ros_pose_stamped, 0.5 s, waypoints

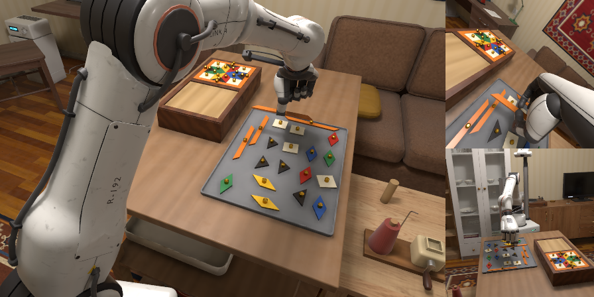R 698 -309 101, 0 -1 -100, 98 -19 0, 0, tips 24 53 155, 26 80 157, 9 62 101, -14 58 90, -30 56 81. Base. Camera -87 -218 578, 77 8 -63, 13 -99 3
pose: {position: {x: 0.6978, y: -0.3094, z: 0.1011}, orientation: {x: 0.770, y: 0.638, z: -0.003, w: 0.004}}
gripper: {position: 0.0000}
thumb: {thumb_x: 0.0244, thumb_y: 0.0527, thumb_z: 0.1552}
index: {index_x: 0.0259, index_y: 0.0797, index_z: 0.1569}
middle: {middle_x: 0.0092, middle_y: 0.0621, middle_z: 0.1006}
ring: {ring_x: -0.0137, ring_y: 0.0578, ring_z: 0.0897}
little: {little_x: -0.0299, little_y: 0.0557, little_z: 0.0810}
base: {forward: 0.0000, left: 0.0000, turn_left: 0.000}

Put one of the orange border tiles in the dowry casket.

pose: {position: {x: 0.6958, y: -0.1847, z: 0.1250}, orientation: {x: 0.768, y: 0.640, z: -0.004, w: 0.001}}
thumb: {thumb_x: 0.0247, thumb_y: 0.0554, thumb_z: 0.1541}
index: {index_x: 0.0262, index_y: 0.0775, index_z: 0.1558}
middle: {middle_x: 0.0091, middle_y: 0.0620, middle_z: 0.1004}
ring: {ring_x: -0.0138, ring_y: 0.0581, ring_z: 0.0896}
little: {little_x: -0.0299, little_y: 0.0567, little_z: 0.0800}
base: {forward: 0.0000, left: 0.0001, turn_left: 0.000}
